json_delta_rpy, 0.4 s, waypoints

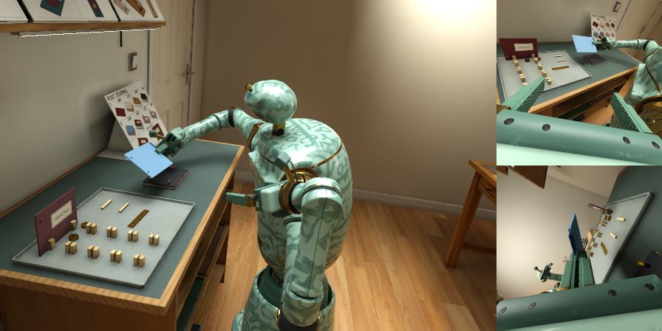R 515 -247 130, 39 92 4, 49 -18 -85, 3. L 301 307 245, 46 -83 -32, -87 -49 1, 110. Base. Camera 519 1095 632, -23 -90 -37, -97 21 11

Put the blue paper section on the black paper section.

{"right": {"position": {"x": -39.0, "y": -93.2, "z": -25.5}, "rotation": {"roll": -2.7, "pitch": 24.3, "yaw": 0.1}, "grip": 0.00}, "left": {"position": {"x": 0.3, "y": 0.3, "z": -0.2}}, "base": {"forward": -0.1, "left": 0.0, "turn_left": 0.0}}
